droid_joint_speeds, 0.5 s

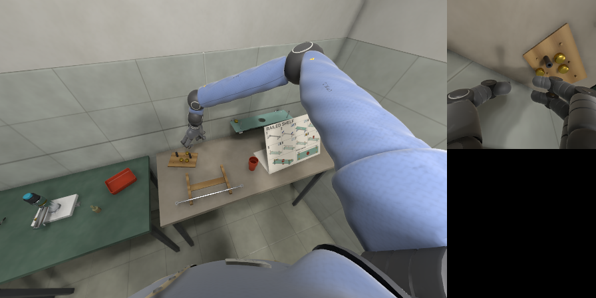R joints 96 14 -116 92 -52 -8 37, 850 86 103, 27 18 -95, -63 78 -3, 35, tips 0 -30 158, 15 28 160, -15 28 160. Torso joints 795. Base. Camera 137 -15 790, 67 -9 -74, -14 -99 0

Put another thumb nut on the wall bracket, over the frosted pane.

[-0.09, -0.25, -0.01, -0.45, -0.13, 0.60, -0.23, 0.77, 0.000, 0.000, 0.000, 0.000, 0.000, 0.000, 0.000, 0.000, 0.000, 0.001, 0.000, 0.000, 0.000]
